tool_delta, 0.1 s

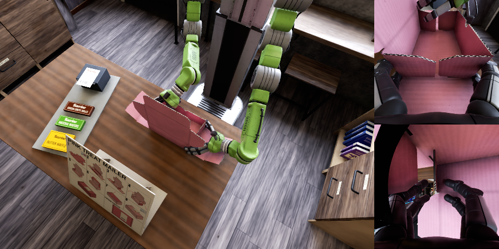R -130 805 451, -66 49 -57, 65 -1 -76, 31, tips 19 -24 147, 18 23 147, -18 24 146, -18 -24 147. L 67 853 375, -78 42 47, 52 0 86, 126, tips 18 83 139, 18 -84 139, -18 -82 141, -18 84 140. Base. Camera 880, 3 89 46, 100 -3 0

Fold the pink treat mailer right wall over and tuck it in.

R467498481502502503522t500487500i500513500m500513500r500487500 L499500500500500500500t499488505i500516507m500529509r500466510 B500500500
